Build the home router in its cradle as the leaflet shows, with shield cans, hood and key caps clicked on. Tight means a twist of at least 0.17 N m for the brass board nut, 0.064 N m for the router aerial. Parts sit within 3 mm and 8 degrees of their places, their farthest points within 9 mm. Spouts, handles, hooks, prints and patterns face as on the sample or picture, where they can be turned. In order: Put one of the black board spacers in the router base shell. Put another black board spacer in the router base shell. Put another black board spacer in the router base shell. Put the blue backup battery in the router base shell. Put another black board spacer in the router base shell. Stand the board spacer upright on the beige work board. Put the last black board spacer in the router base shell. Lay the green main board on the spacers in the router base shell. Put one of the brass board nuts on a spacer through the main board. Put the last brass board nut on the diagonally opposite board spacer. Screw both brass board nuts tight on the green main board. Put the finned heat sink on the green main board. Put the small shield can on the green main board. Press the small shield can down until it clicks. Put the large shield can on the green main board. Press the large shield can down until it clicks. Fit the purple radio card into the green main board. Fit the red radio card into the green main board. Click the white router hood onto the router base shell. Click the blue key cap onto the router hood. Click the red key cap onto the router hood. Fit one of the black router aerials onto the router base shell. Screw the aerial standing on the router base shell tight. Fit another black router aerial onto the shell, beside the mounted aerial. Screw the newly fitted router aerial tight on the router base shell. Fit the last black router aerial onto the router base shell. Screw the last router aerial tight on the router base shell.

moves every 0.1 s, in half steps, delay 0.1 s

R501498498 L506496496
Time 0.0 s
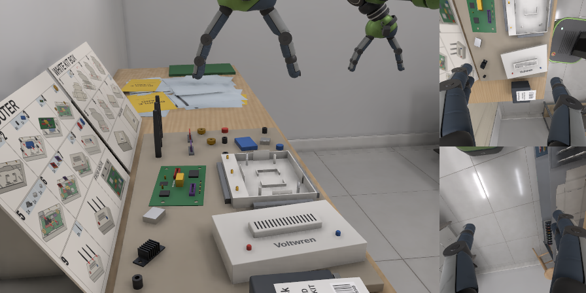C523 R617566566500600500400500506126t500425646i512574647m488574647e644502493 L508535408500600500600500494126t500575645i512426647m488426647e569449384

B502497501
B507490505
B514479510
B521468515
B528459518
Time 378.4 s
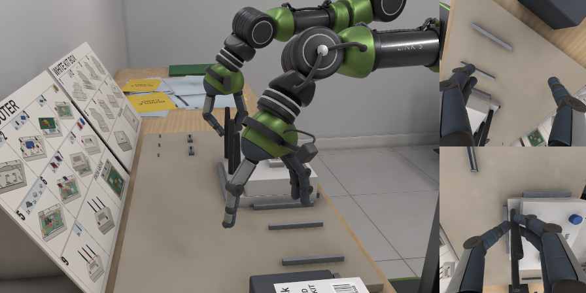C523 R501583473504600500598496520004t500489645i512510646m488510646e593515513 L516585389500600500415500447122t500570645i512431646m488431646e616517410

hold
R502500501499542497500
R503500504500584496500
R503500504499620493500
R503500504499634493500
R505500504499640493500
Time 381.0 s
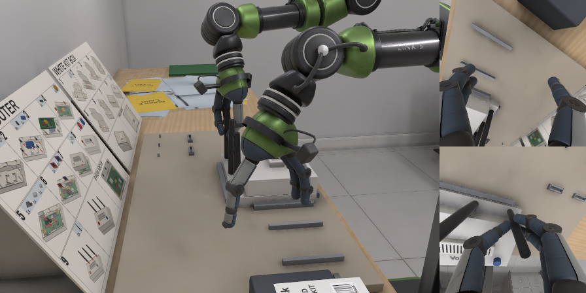C523 R502584472495599515463484592004t500489645i512510646m488510646e578511509 L516585389500600500415500447122t500570645i512431646m488431646e616517410

R496502503499642502500
R497502505499640502500
R497502505499636502500
R500502504499602502500
R501502503499558502500
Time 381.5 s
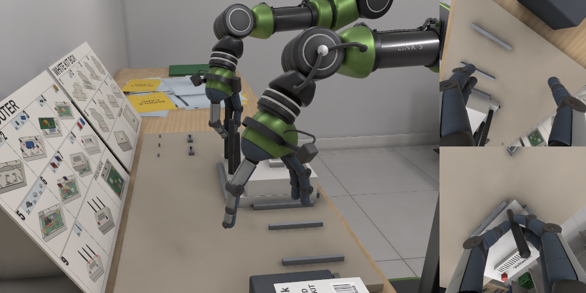C523 R501584472511599511567484572004t500489645i512510646m488510646e586513511 L516585389500600500415500447122t500570645i512431646m488431646e616517410

hold
hold
hold
Rt500509497i500493498m500490496
R504502502500496500500t500504499i500497499m500496498
R504502502500490500500t500499500i500501500m500501500
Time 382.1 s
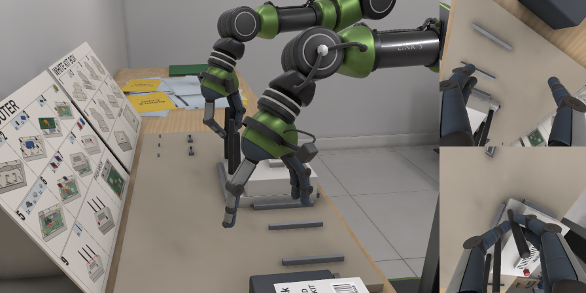C523 R501584472512599509578485560004t500489645i512510646m488510646e587514511 L516585389500600500415500447122t500570645i512431646m488431646e616517410

R505502503500478500500t500498500i500502500m500502500
R506502501503440499500t500497500i500503500m500503500
R509502500502398501500t500497500
R507502499500366500500i500502500
R507502499498354499500
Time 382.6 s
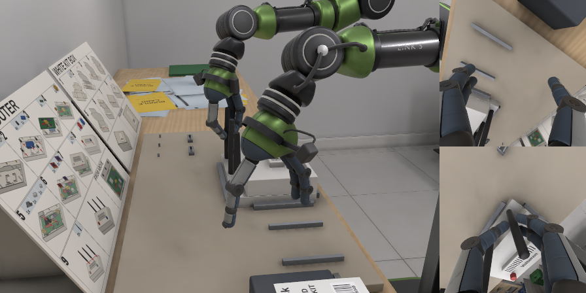C523 R501584472509599514557484581011t500485645i512513647m488513646e586513511 L516585389500600500415500447122t500570645i512431646m488431646e616517410

R505500498498352499500
R506500501498352499500
R504500502497352501500
R505500503498352499500m500501500
R505500503500352500500t500499500i500501500
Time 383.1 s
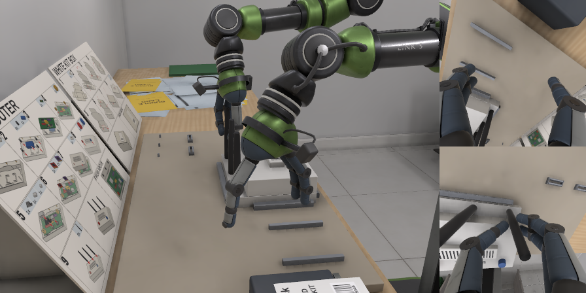C523 R502585472491599513445484582012t500484645i512514646m488514647e577510508 L516585389500600500415500447122t500570645i512431646m488431646e616517410

R505500504500352500500m500501500
R505500504500352500500i500501500m500501500
R502500505501354498500
R502500505501354498500
R500500504501354498500
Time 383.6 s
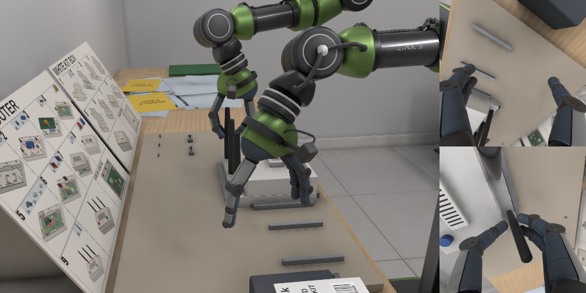C523 R502585473484599498402484488015t500483645i512515647m488515647e572508505 L516585389500600500415500447122t500570645i512431646m488431646e616517410

R500500504500352500500
R498500504500352500500
R498500504502352501500
R499500502502352501500
R497500501502352501500
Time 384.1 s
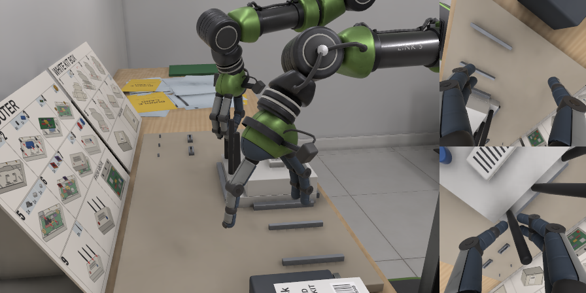C523 R502586473493599485456483412015t500483645i512515647m488516647e574508503 L516585389500600500415500447122t500570645i512431646m488431646e616517410

R499502502502352501500
R497500501502352501500
R498502499500352500500
R499500497499352502500
R499502497499354502500
